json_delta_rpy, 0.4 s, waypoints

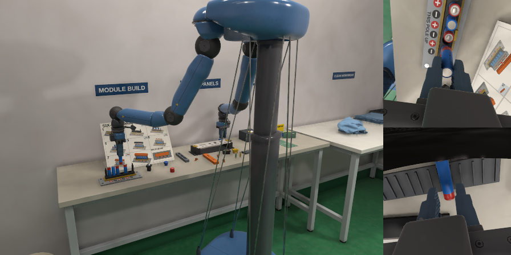R 443 -485 48, 0 0 -100, -31 -95 0, 25. L 535 398 144, 0 0 -100, 92 -40 0, 17. Base. Camera -651 1222 645, 62 -75 -25, -77 -63 -1

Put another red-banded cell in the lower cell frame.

{"right": {"position": {"x": -0.5, "y": 0.5, "z": -7.1}}, "left": {"position": {"x": -1.2, "y": 0.6, "z": -17.4}, "grip": 0.14}, "base": {"forward": 0.1, "left": -0.1, "turn_left": 0.0}}
